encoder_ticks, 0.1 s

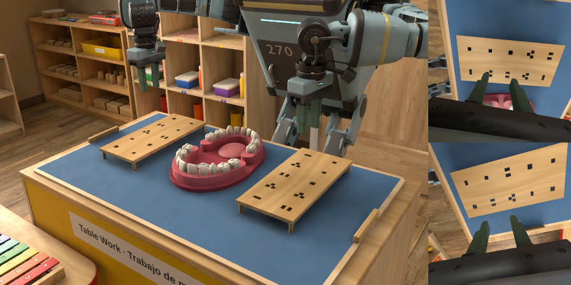R joints 137 58 -105 113 -82 86 -37, 474 -292 181, 0 0 -100, 100 0 0, 40. L joints 122 51 -87 111 92 -94 -38, 486 245 175, 0 0 -100, 99 -14 0, 40. Torso joints 363. Base. Camera 1343 658 586, -70 -57 -43, -62 79 -5
3608,2711,855,3332,1112,3029,1627,40,3436,2632,1056,3308,3098,984,1610,40,363,0,0,2048

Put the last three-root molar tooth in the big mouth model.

3608,2711,855,3331,1112,3029,1626,40,3435,2699,1067,3334,3101,974,1644,40,363,0,0,2048
